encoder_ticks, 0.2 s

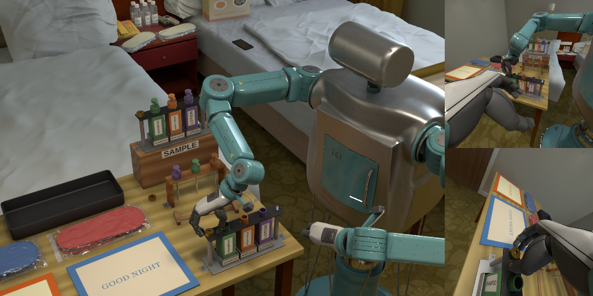R joints 105 23 -111 101 60 -89 122, 540 -140 140, 0 0 -100, 77 -63 0, 33, tips 15 23 124, 24 71 125, 7 71 125. L joints 83 60 -73 104 130 -68 -11, 398 162 250, -55 -33 -77, -50 87 -1, 58, tips 15 -10 124, 24 -83 125, 7 -83 125. Torso joints 286. Base. Camera 1228 809 1220, -51 -65 -56, -78 62 -1
3238,2309,782,3193,2727,1039,3431,33,15,23,124,24,71,125,7,71,125,2989,2735,1216,3236,3526,1271,1922,58,15,-10,124,24,-83,125,7,-83,125,286,0,0,2048

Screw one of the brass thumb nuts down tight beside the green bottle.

3237,2309,781,3193,2726,1040,3431,17,15,33,124,24,61,125,7,61,125,2989,2735,1216,3236,3526,1271,1922,58,15,-10,124,24,-84,125,7,-84,126,286,0,0,2048
